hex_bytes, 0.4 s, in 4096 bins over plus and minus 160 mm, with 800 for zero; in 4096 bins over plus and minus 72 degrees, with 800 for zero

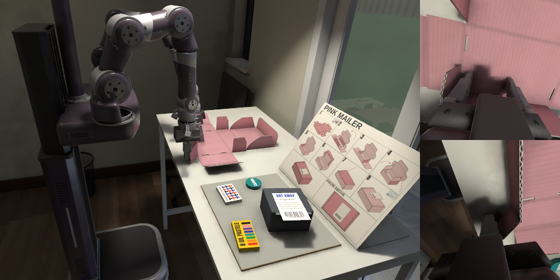R -68 585 991, 0 100 0, 96 0 28, 0. L -29 595 1196, 20 98 6, 29 0 -96, 76. Base. Camera 1433, 2 46 89, 100 -4 0

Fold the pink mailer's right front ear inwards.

6D19AD826802803808D467DF7FB86B7FF804800320800800800
